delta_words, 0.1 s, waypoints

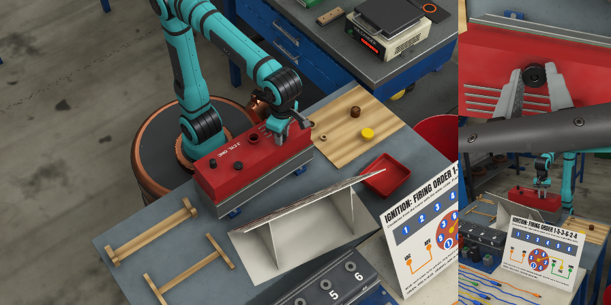R 63 1359 1023, 0 100 0, -53 0 -85, 27. Camera 1553, -6 81 58, 100 7 0

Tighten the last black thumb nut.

R right 0 cw 5 close 27
